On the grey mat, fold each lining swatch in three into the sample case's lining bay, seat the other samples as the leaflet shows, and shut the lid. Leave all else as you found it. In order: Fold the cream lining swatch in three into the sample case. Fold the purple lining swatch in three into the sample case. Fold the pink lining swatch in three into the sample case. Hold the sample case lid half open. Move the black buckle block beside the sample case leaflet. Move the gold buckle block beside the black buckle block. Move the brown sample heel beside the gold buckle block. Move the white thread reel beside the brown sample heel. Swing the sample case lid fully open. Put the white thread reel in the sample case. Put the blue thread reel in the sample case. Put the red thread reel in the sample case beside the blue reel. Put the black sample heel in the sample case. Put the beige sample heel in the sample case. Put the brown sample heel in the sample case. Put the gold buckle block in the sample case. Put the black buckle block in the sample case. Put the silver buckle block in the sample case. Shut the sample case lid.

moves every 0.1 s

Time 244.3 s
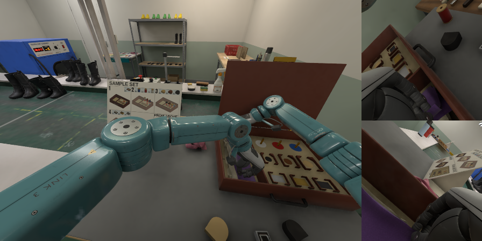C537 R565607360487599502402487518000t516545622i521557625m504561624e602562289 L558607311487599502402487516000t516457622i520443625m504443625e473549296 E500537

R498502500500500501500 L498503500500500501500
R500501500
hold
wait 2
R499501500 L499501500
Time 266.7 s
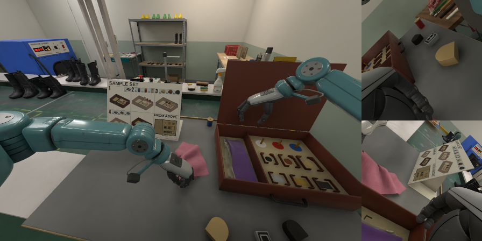C537 R573574350500600500408500539049t515515624i521579626m504579625e617546279 L500607301500600500401500511000t515456622i521448624m504445624e407545295 E500537

L490502484500501500500
L491503484
L491503484
L492503485500501500500
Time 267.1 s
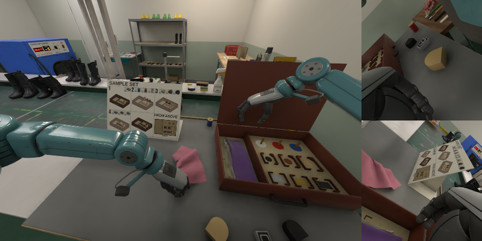C537 R573574350500600500408500539049t515515624i521579626m504579625e617546279 L496608294500600500401500511000t515456622i521448624m504445624e403545293 E500537

L492503486
L492504486
L492504487499501500500e492499495
L493503487
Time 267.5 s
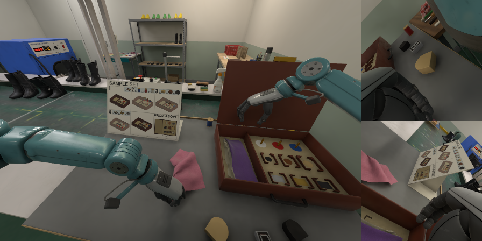C537 R573574350500600500408500539049t515515624i521579626m504579625e617547279 L493610288500600500401500513000t515456622i521448624m504445624e399546291 E500537

L494503488
L495503489
L495503491500501500500
L495503491
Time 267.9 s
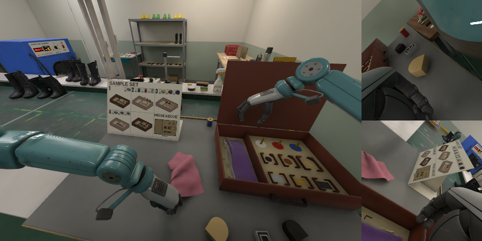C537 R573574350500600500408500539049t515515624i521579626m504579625e617546279 L490611284500600500401500513000t515456622i521448624m504445624e397547289 E500537

L495502491
L496502493
L498501497
hold
